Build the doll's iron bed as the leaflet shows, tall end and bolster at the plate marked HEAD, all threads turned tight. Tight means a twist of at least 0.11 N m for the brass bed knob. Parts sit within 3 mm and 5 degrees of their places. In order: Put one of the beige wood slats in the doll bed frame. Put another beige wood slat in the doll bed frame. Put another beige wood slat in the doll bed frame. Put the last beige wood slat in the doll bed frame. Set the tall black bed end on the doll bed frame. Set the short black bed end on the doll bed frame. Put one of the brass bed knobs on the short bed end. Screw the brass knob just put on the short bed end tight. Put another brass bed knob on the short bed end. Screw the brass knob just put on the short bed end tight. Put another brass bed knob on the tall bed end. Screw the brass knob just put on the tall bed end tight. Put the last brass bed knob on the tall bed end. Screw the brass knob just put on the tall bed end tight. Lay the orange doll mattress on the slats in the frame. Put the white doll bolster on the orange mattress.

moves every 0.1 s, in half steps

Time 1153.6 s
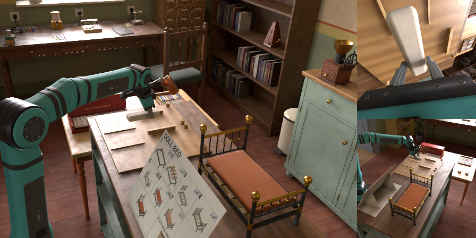C530 R473688585514592537458471586049

R589442422499502498500
R589442422
R589442422
R589442422
R588444421
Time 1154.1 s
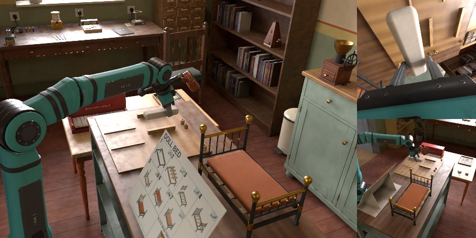C530 R494675568515592537459472587049

R588444421
R589444422
R589444422
R589442422
R587442424
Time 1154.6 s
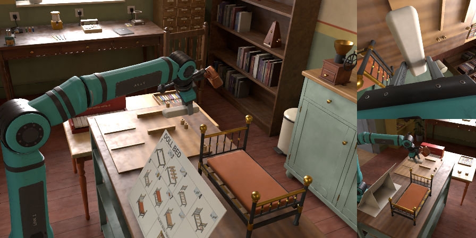C530 R513664552515592537459472587049

R587442424499502498500
R587444424
R587444424
R588444421
R588446421
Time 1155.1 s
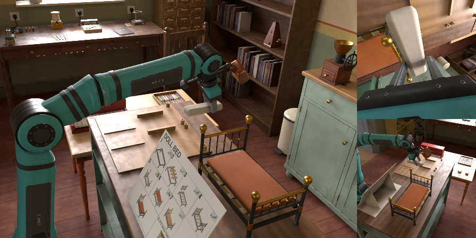C530 R536650533515592536459472587049

R590456421
R593470424
R593504430
R585542439
R564580461
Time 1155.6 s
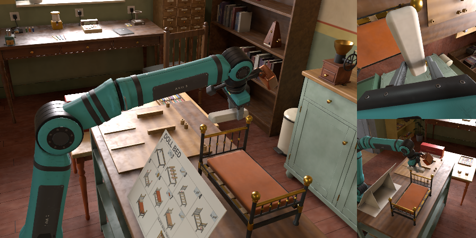C530 R557650518515592537459472587049

R541606481
R518618500
R508622509
R502616514
R499606514
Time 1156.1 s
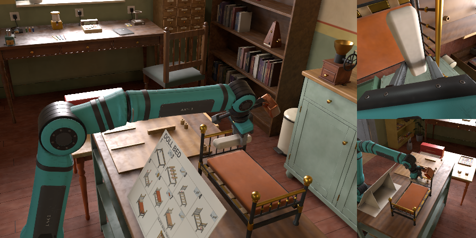C530 R561675518516592536459472587049

R498580510
R498554507
R498526504
hold
hold
